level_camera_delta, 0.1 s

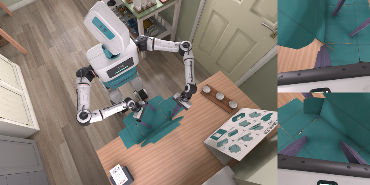R -4 1154 290, 57 79 -22, -37 0 -93, 128. L 160 1113 303, -37 83 -42, -70 4 71, 0. Base. Camera 1954, -8 91 40, 100 9 0

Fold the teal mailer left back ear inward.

R497514499503501502501 L471499493500501501501 B500500500
